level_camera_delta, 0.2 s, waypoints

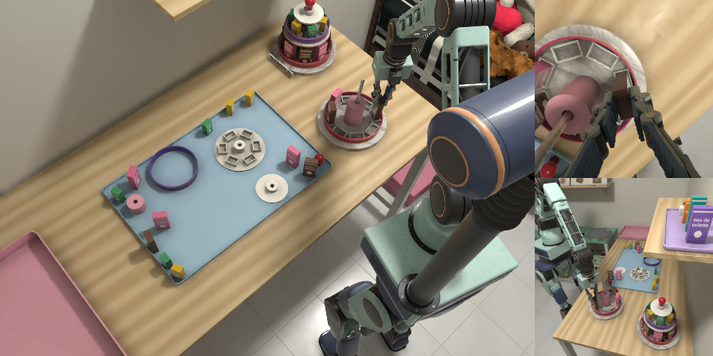R 366 1260 984, 0 100 0, 99 0 11, 18. Base. Camera 1374, 2 87 49, 100 -2 0

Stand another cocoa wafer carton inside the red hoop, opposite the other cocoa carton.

R500509500500500500499
